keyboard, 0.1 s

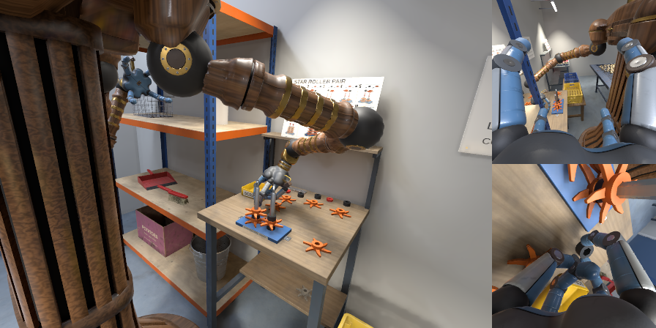R 94 449 934, -45 89 -9, -77 -33 55, 0, tips 0 23 147, 32 -1 179, -1 33 180, 27 1 109. L -407 -54 999, 73 -5 -69, -53 -67 -52, 195, tips 0 110 179, 110 0 179, 0 -110 179, -110 0 179. Base. Camera 495, 1 28 96, 100 -4 0

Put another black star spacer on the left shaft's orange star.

R> a3 r15 s3 q6
